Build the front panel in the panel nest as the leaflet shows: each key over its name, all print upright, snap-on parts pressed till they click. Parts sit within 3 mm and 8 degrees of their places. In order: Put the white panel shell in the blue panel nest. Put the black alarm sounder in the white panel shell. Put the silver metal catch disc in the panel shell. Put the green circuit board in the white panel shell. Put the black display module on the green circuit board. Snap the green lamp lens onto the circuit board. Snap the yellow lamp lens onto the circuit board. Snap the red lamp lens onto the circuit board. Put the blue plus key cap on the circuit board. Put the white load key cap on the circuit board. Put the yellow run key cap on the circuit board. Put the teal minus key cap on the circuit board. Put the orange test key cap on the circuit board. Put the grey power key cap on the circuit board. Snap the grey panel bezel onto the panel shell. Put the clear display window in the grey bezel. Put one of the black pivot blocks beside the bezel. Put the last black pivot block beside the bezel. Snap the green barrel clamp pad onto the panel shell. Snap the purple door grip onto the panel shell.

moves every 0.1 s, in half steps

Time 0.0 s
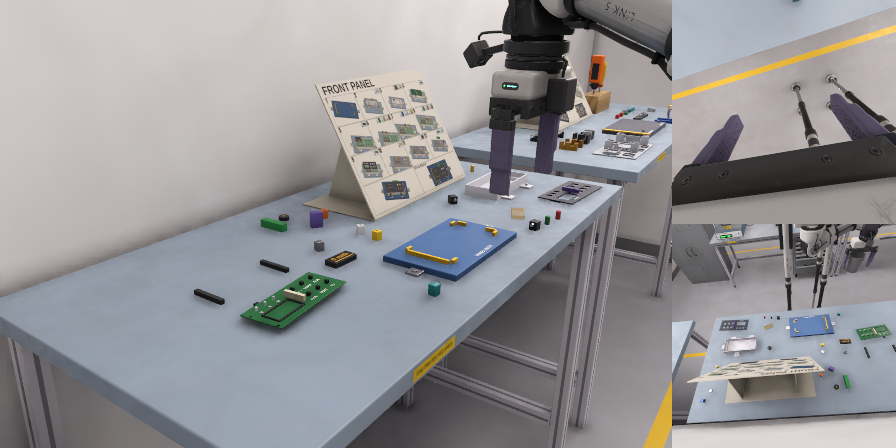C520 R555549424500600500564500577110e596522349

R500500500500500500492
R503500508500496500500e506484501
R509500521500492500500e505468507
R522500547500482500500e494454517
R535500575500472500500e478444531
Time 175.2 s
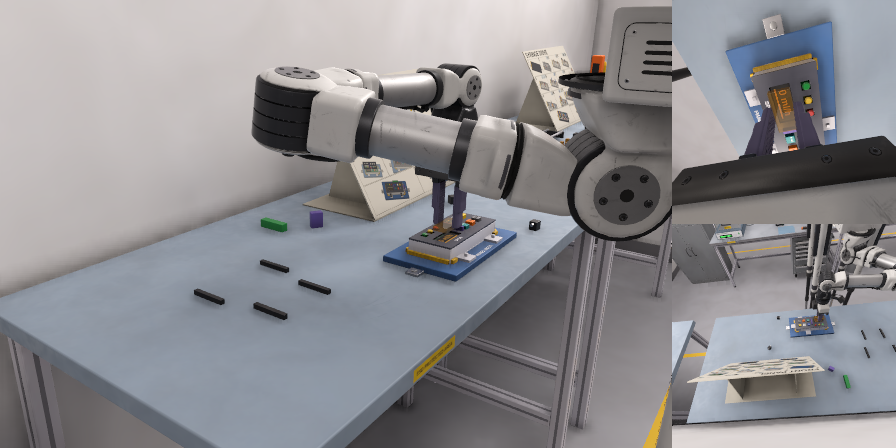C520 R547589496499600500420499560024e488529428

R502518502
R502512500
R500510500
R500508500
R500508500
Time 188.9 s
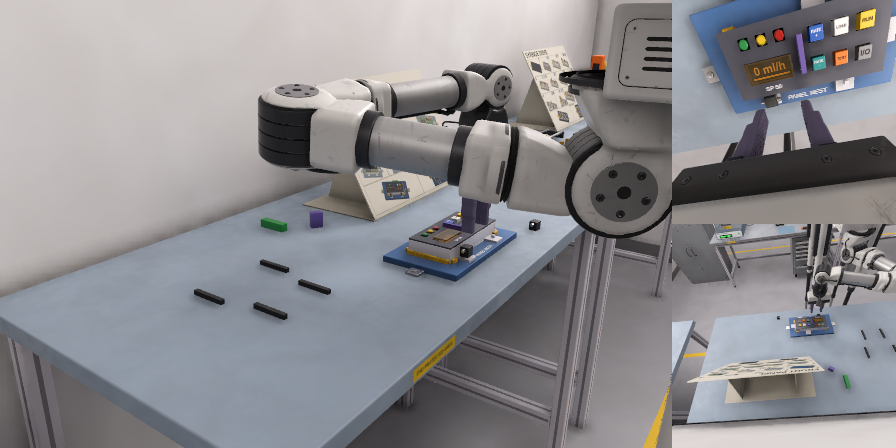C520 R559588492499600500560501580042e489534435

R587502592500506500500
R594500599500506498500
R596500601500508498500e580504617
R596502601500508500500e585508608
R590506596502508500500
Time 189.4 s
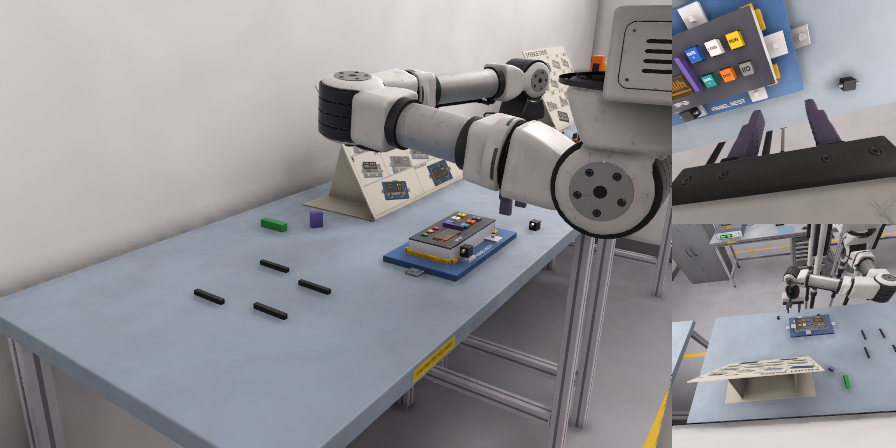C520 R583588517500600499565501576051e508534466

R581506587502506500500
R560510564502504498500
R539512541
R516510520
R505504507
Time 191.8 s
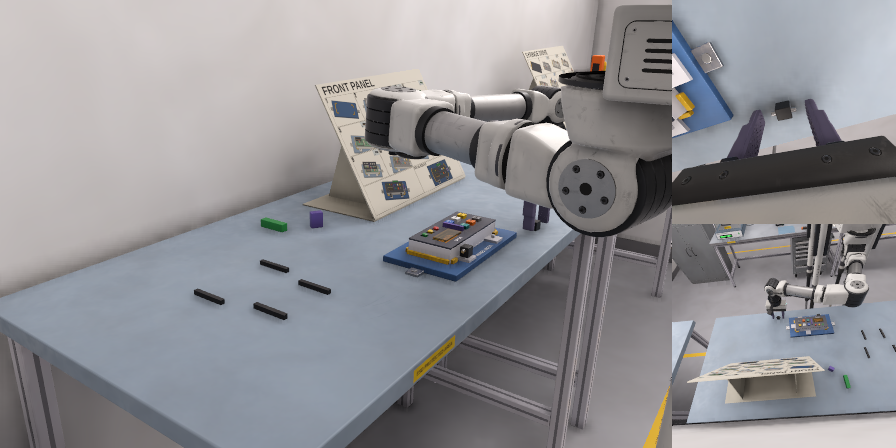C520 R597601532500600500568500573051e523540480

R500500500500500500460
hold
R500500500500500500460
R500500500500500500467
hold
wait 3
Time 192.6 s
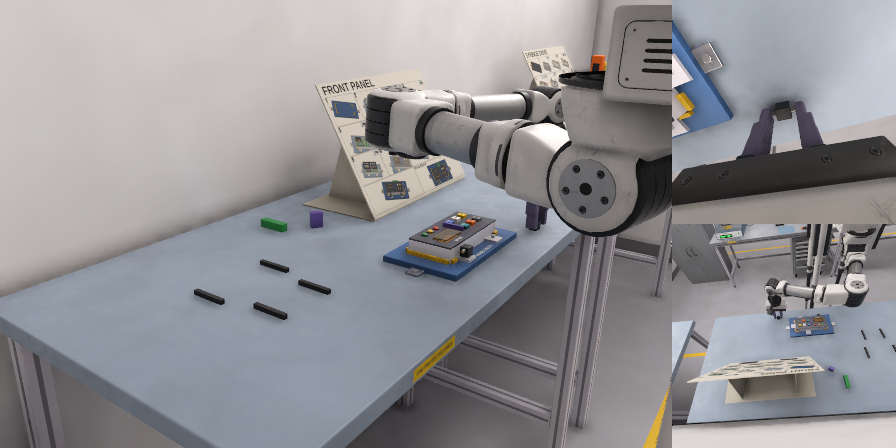C520 R597601532500600500568500573028e523540480

R500478500
R498456498
R487442490500498500500
R469444476500496500500
R440450452500494500500
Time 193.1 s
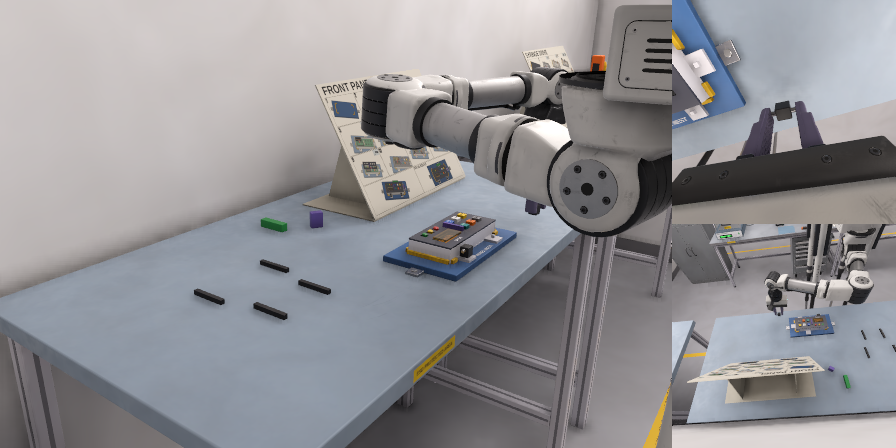C520 R596593530500600500567500574028e520535477

R417460429500492500500
R404480417500490502500
R406496419500488502500
R427508438498490502500e441512428
R455512460e464514453
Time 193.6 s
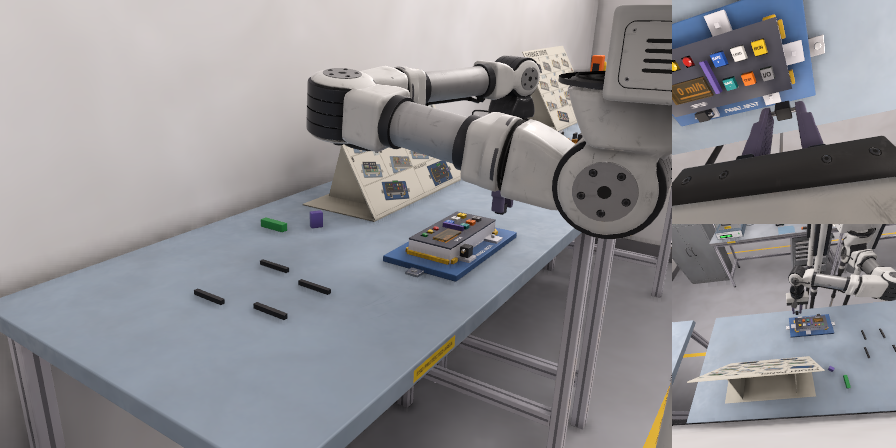C520 R573587512499600501561499580028e501533457

R478510481
hold
hold
hold
R504512501
R506524501
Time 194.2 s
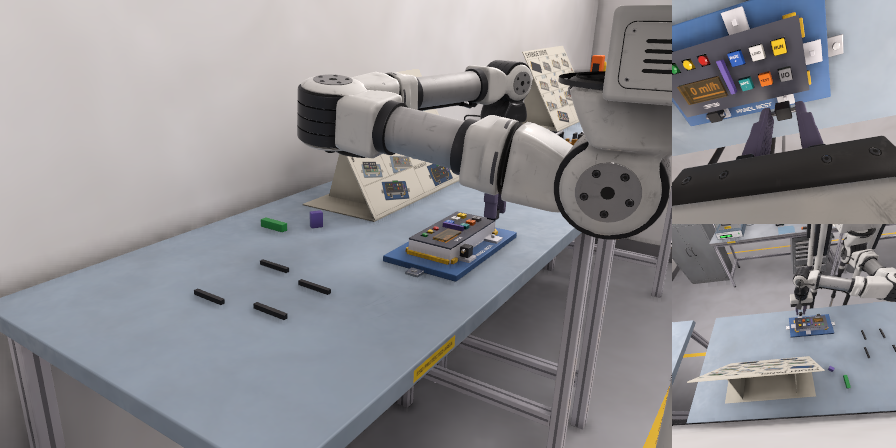C520 R571589509499600500560501580028e499534454

R504536501
R502538500
R502528500
R500516500
R500510500
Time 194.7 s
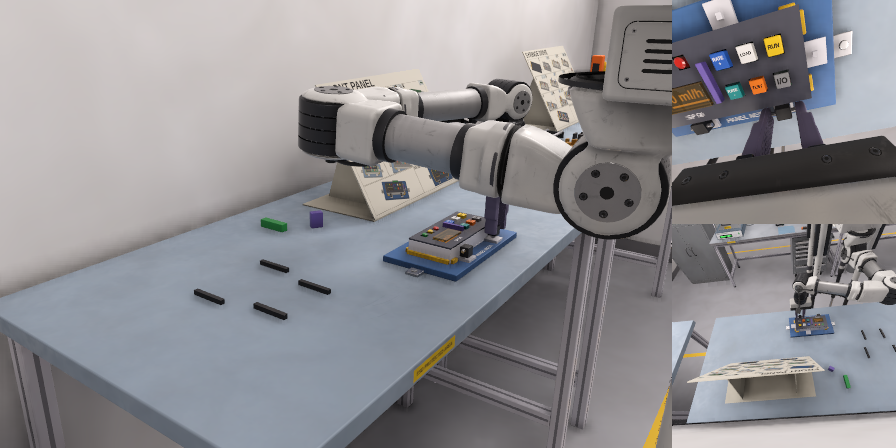C520 R571596509499600500560501580028e499537455

R500510500
hold
R500504500
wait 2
R500508500
R500514500
R500518500
R500520500
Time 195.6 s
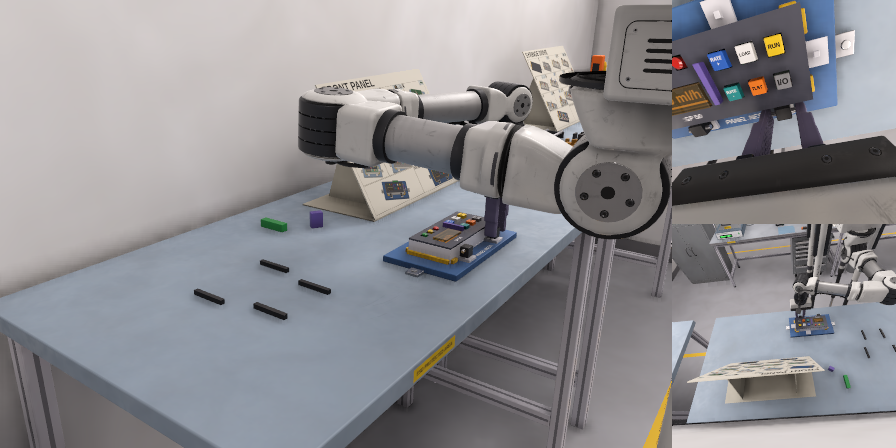C520 R571597509499600500560500580028e499538455

hold
hold
R500510500
R500504500
R500502500
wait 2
R500502500500500500514
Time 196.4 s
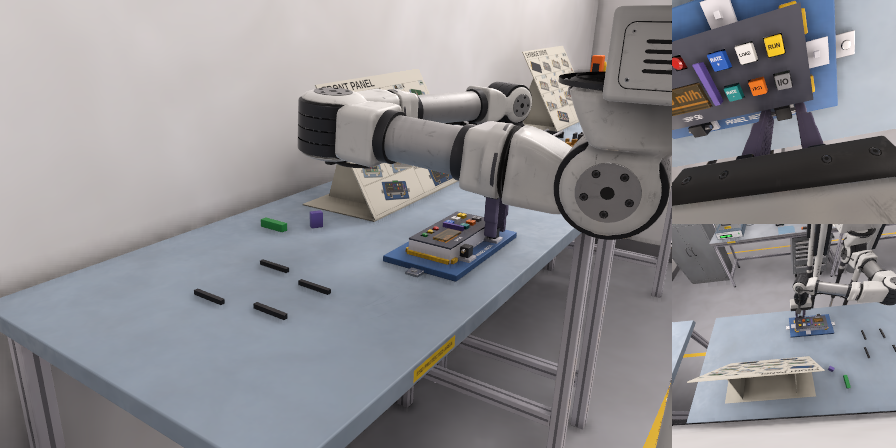C520 R571597509499600500560500580028e499538455

hold
hold
hold
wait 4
R500486500
R500472500
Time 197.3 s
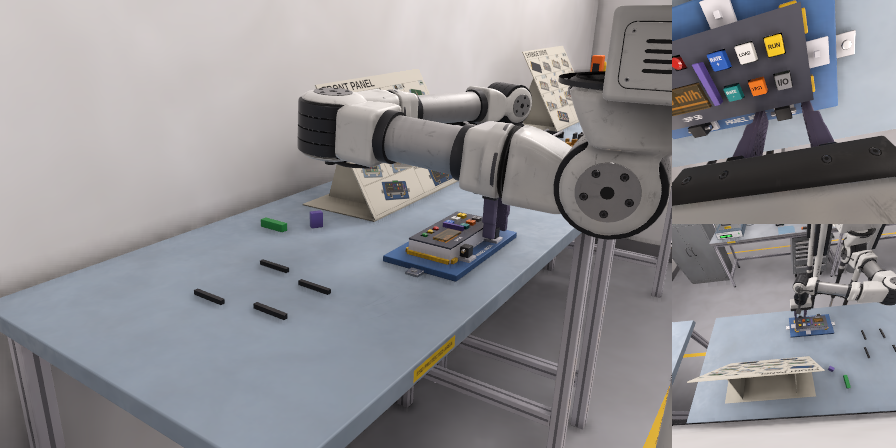C520 R571597509499600500560500580042e499537455

R500458500
R496454501500498500500
R483464504500492500500
R465482508500486500537
R434496514498472500500
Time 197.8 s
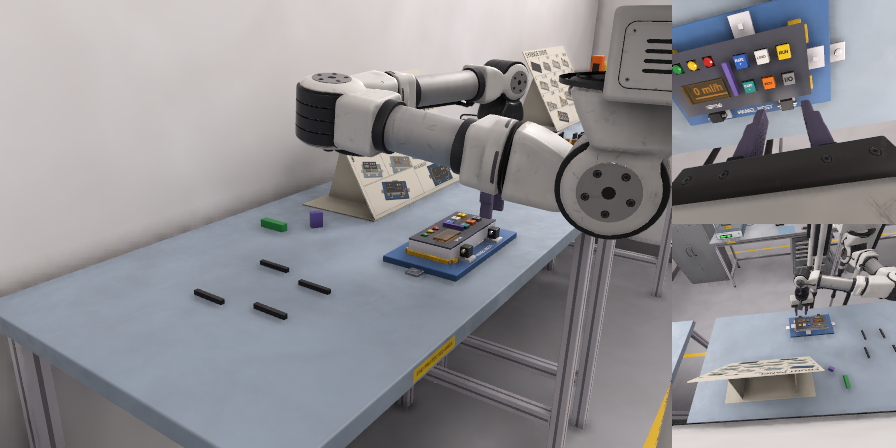C520 R568588510499600501556500583042e498533453

R405500520498460500500
R382500525500448500500
R371500528500444500500
R367502529500444500500
R365502529500444500500e481510457
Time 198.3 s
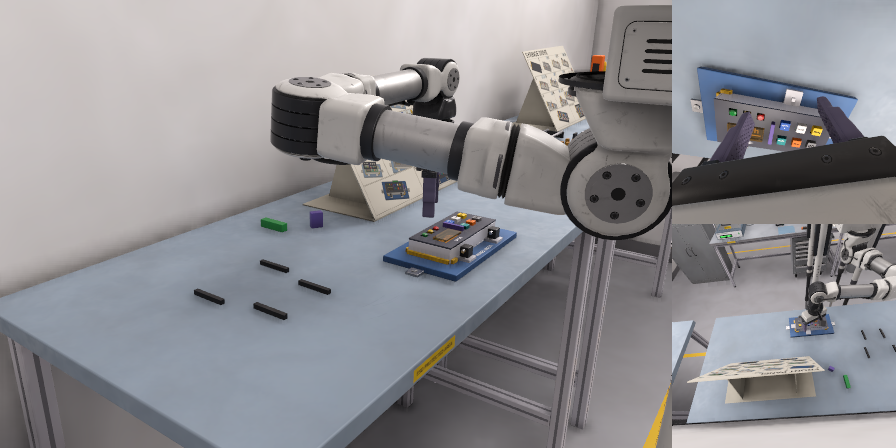C520 R539588516500600500516500599079e491533439

R365502529500444500500
R367500529500442500500
R367502531500442502500
R367502531500444502500
R365502529500444502500
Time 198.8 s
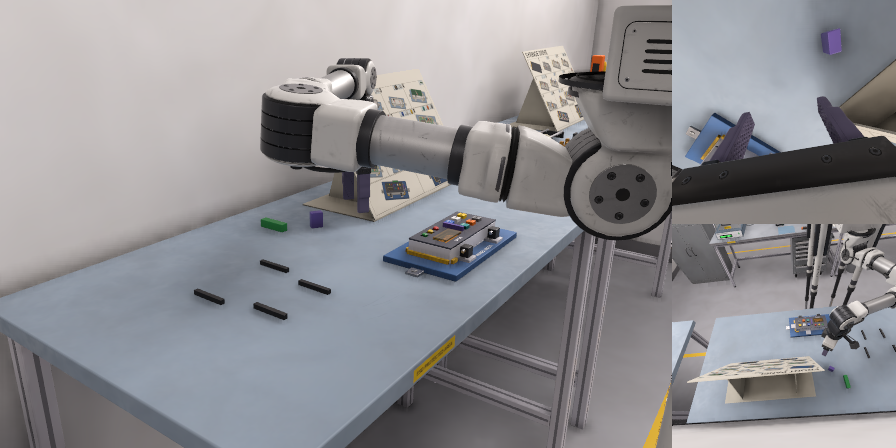C520 R508588523500600499471501596079e489534434

R365502529500444500500
R367502531500444502500
R373506530500446502500
R392514526500452502500
R417522519502464502500
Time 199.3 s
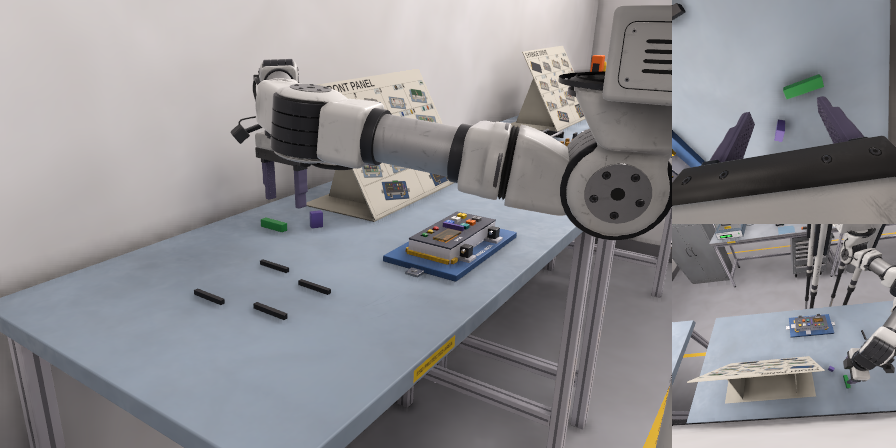C520 R472588530501600499427501568079e492535442

R450526514502478502500
R477524507500490502500
R493516505
hold
hold
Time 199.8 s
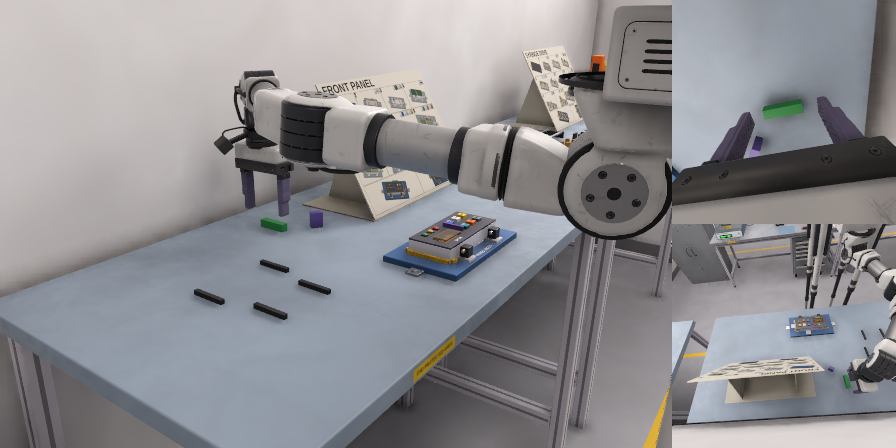C520 R465593532500600499420500560079e493538446

hold
R511512506502498500500
R519526511
R515534508
R505532505
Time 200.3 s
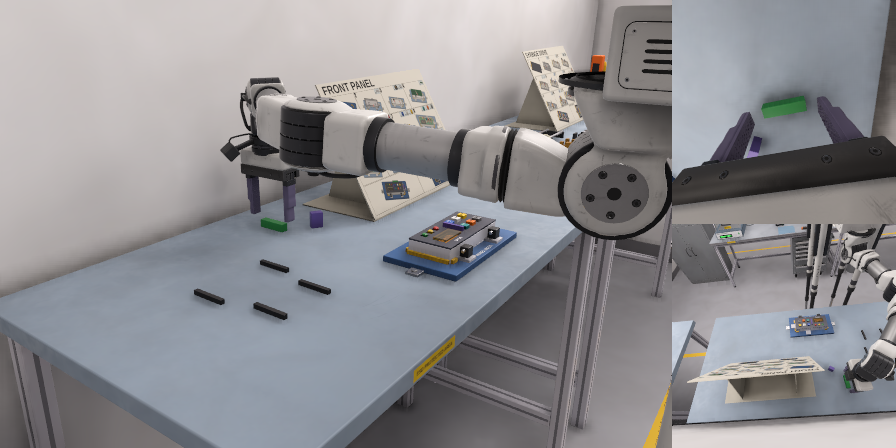C520 R467596533500600500420500560079e493540446

R502524500
R502516500
R500508500
R500504500
hold
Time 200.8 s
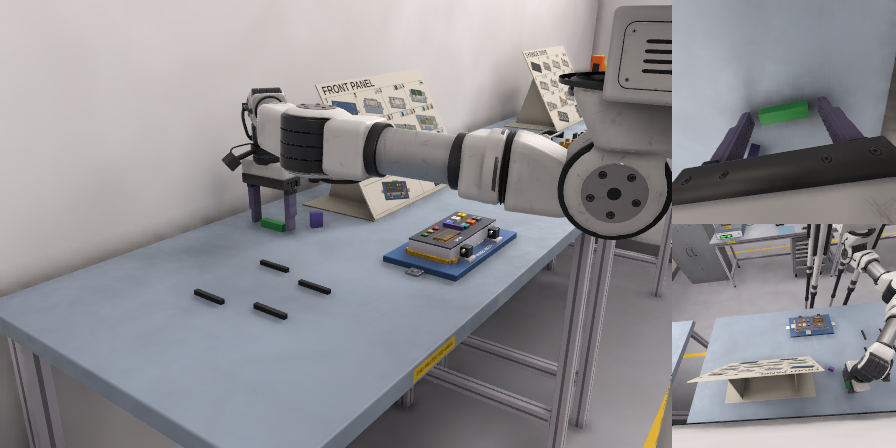C520 R467601533500600500420500560079e493541446

R500500500500500500460
R500500500500500500460
R500500500500500500460
R500500500500500500460
R500500500500500500460
R500500500500500500490
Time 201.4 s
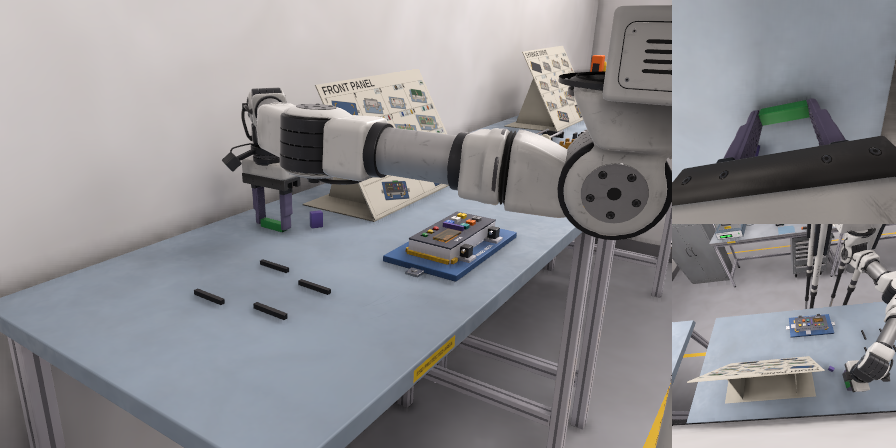C520 R468601533500600500420500560056e493542446

R500500500500500500490
R500500500500500500490
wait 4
R500478500
R502458500
R512442498500508500500
R529442494498518500500
R558450487500536500500
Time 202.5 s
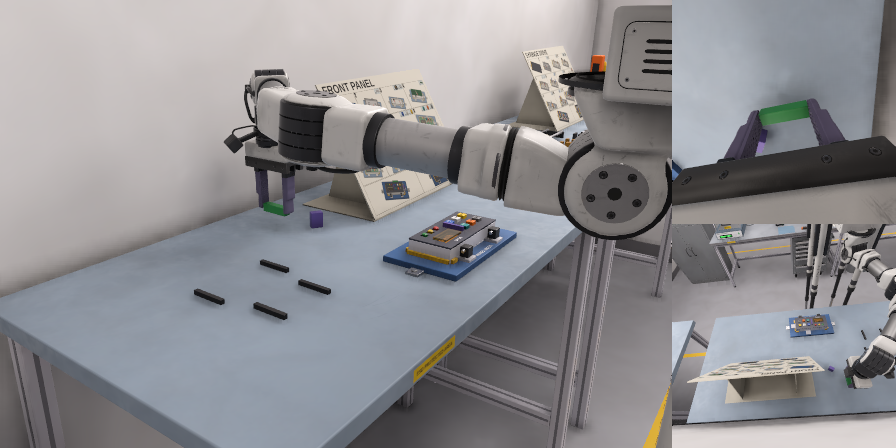C520 R470591533500600500423500564056e493536445

R585462481500550500500
R606478477500562500500
R616490477500568498500
R622498476500572498500
R622500476500572498500
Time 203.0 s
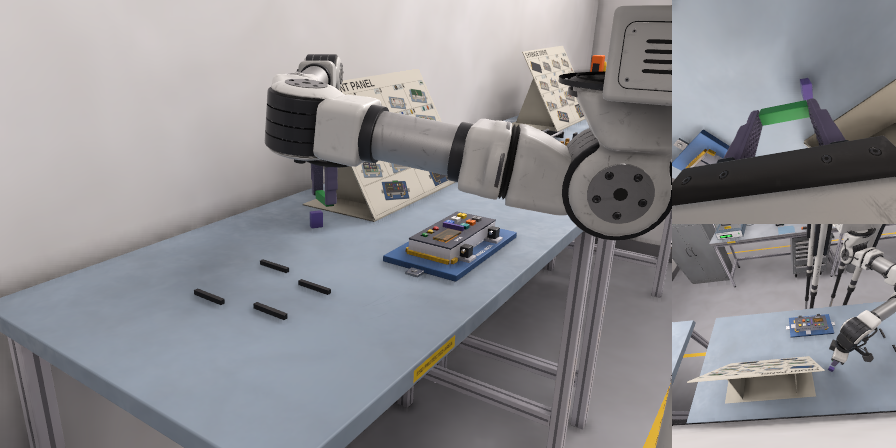C520 R496586528499600500466499594056e490533437

R622498476500572500500
R622498476500572500500e501508506
R622498476500572498500
R620500477500570498500
R614502478500566498500
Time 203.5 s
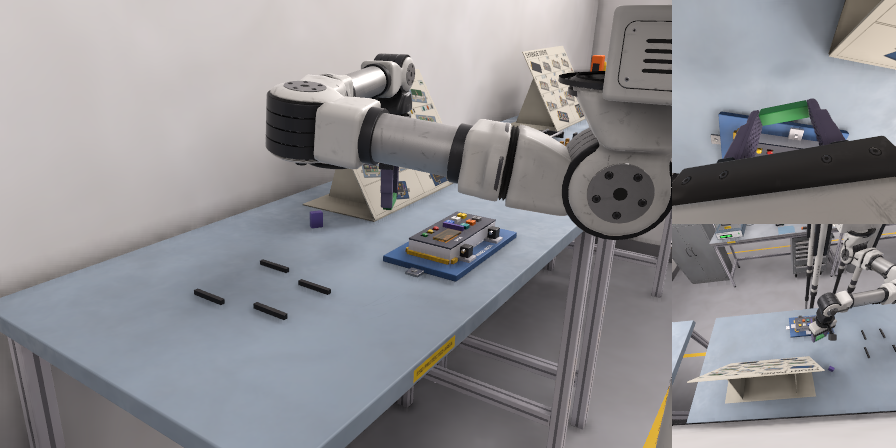C520 R527586521499600501528499596056e490534438

R603504481500560500500
R574508485500546500500
R548508490500530500500
R523506495
R508504499500504498500
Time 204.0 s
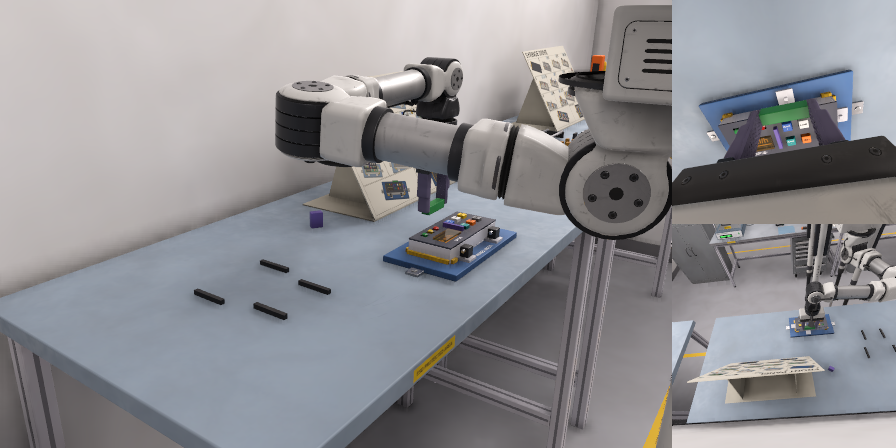C520 R544587518499600501560500580056e492534443

hold
hold
R502512500
R502526502
R502538502
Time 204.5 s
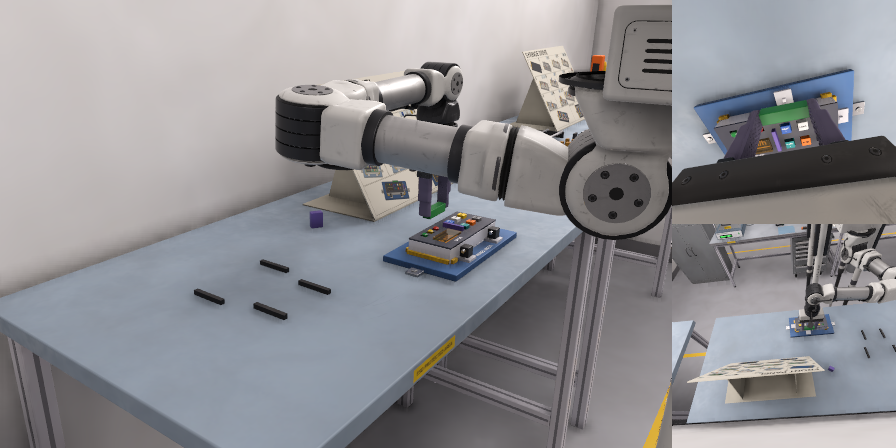C520 R545590518500600501560499580056e492536443

R500538500
R500530500
R500518500
R500510500
R500508500
